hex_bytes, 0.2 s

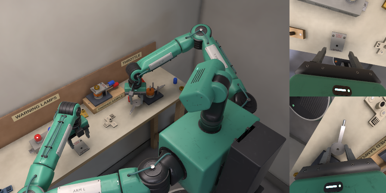R -66 988 994, 1 100 0, -100 1 -1, 45. L -324 973 726, 1 100 1, 72 -1 69, 76. Base. Camera 1041, -1 69 72, 100 2 0

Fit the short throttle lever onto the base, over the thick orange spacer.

7FC7FC68D8007F6400ADC8008008008008008004E7800800800
